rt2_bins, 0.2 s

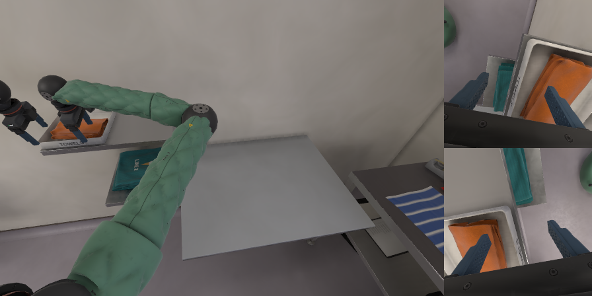R 763 28 438, 18 -1 -98, -98 -7 -18, 90. L 761 210 438, 18 -6 -98, 98 8 18, 89. Base. Camera 31 -456 966, 73 -9 -67, -10 -99 2

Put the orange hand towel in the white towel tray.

0 117 120 130 129 123 128 46 116 129 129 128 122 128 48 128 128 128
